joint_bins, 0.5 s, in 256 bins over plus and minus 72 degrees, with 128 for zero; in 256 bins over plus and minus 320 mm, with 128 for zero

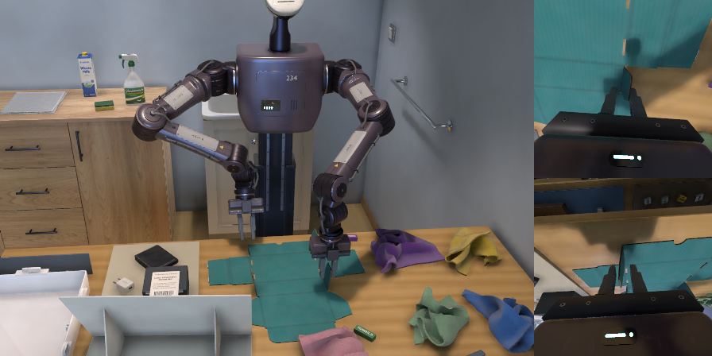R joints 77 42 -118 125 -49 -57 154, 386 -120 51, 50 4 -87, -8 100 0, 25. L joints 86 11 -117 56 -64 12 143, 588 111 52, 0 0 -100, -8 100 0, 22. Torso joints 819. Base. Camera 1869 -144 1067, -88 5 -48, 5 100 1

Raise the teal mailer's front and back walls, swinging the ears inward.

128 128 128 128 128 128 128 40 128 128 128 127 128 128 128 37 128 128 128 128
